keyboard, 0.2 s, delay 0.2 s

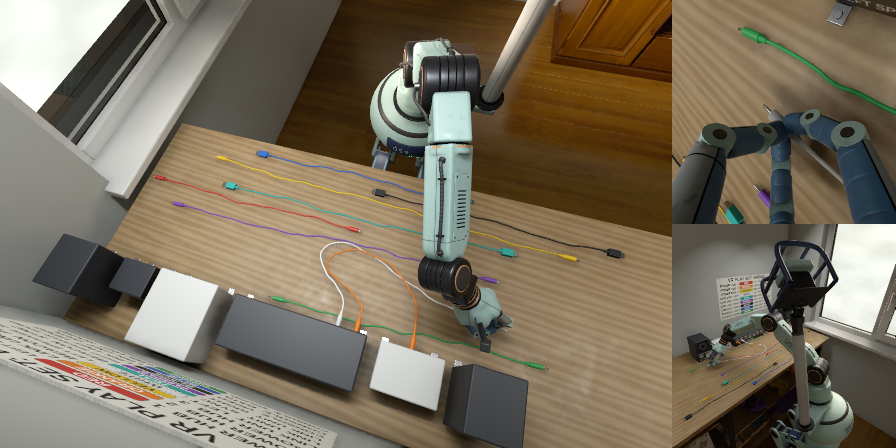R 310 830 118, 58 78 -25, -71 63 32, 0, tips 0 -4 140, 10 2 144, -9 2 144. Base. Camera 1649, -5 91 41, 100 6 0

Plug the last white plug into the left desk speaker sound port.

> r1 z24
